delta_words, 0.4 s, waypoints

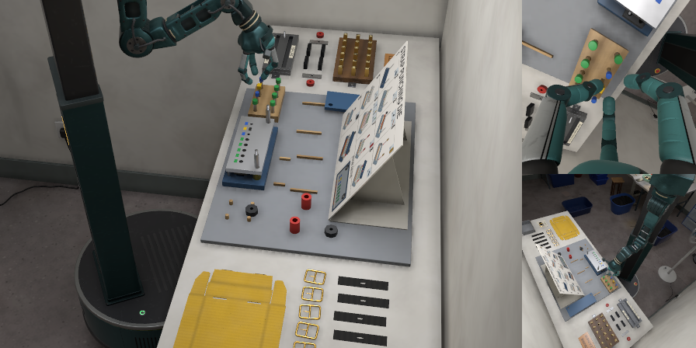R -30 1220 1731, 1 100 -1, -98 1 19, 29, tips 0 -18 152, 27 16 153, -16 9 153. Base. Camera 1358, -1 68 73, 100 2 0

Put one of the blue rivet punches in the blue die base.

R left 1 down 10 away 4 ccw 1 close 29t500513494i480488492m517490491 B500500500
